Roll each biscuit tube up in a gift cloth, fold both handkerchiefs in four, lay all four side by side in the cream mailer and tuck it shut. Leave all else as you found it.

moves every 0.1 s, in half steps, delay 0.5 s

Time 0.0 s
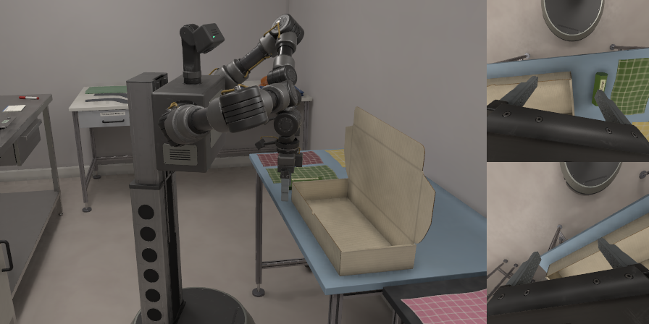C520 R529642588500600500515500599110e497565538 L536645675500600500515500599110e538536726

hold
L503502507
L509506516500498500492
L521514532500494500500
L531522552500490500494
L539528566500486500500
L544532572500486500493
L545534574500486500500
L545534574500486500494e525538572
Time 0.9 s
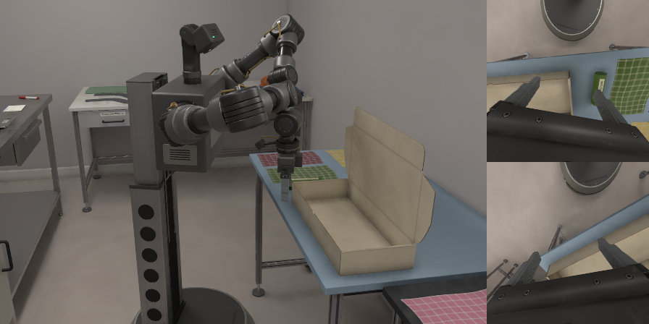C520 R529642588500600500515500599110e497565538 L537646677500600500514500599102e538536727

L544538570500486500500e527548571
L541544565499486498494e528562571
L535554555501488497500e529568557
L530562544502490499500
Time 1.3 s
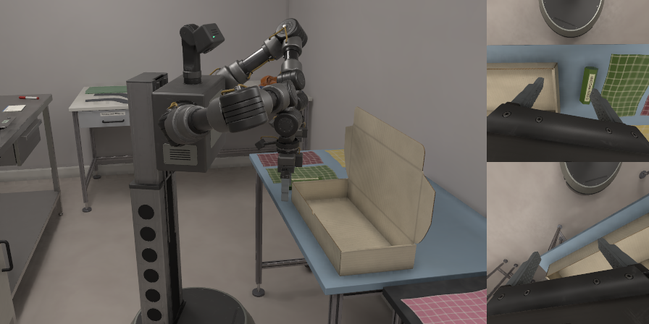C520 R529642588500600500515500599110e497565538 L545651690500600500505500600089e543541737

L522556530
L513540520500496500500e514540518
L507522510e508528514
L502510504499498498497
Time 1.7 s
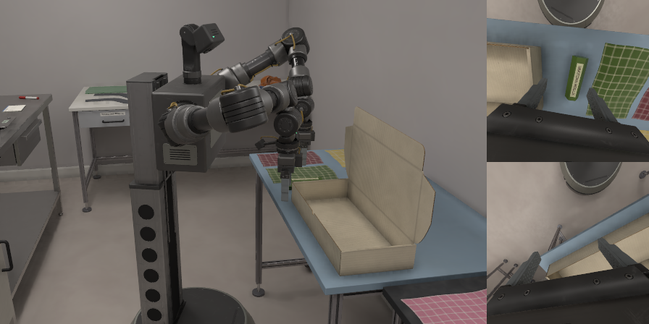C520 R529642588500600500515500599110e497565538 L554660704500600499496501600077e548550752

L501502502500500500497
L500498500500500500500
hold
hold
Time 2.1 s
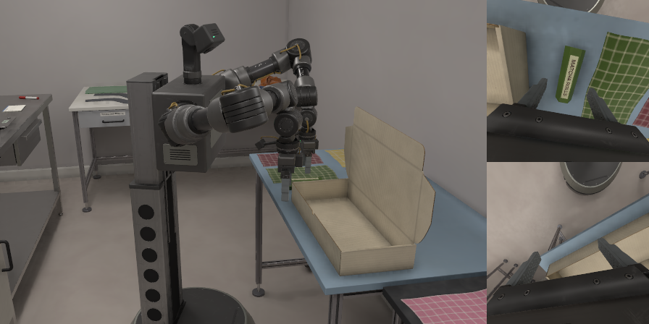C520 R529642588500600500515500599110e497565538 L558670710500600500492500600077e553561758

hold
L500510500
L500522500500500500495
L500542500
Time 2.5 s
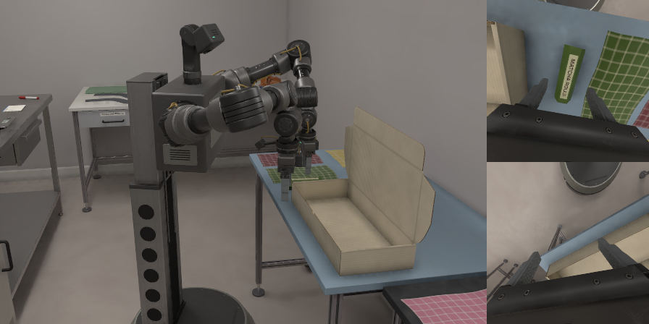C520 R529642588500600500515500599110e497566538 L558670710500600500491500600074e553563759

L500554500500500500492
L500562500
L500560500e517564499
L500548500e513558505
L498532501e507536501
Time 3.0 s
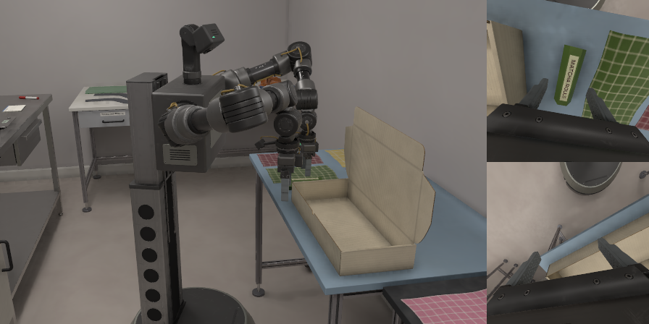C520 R529642588500600500515500599110e497566538 L558673710500600500491500600074e554565758

L500516500e503516503
hold
L500500500500500500497
L498500501500500500497
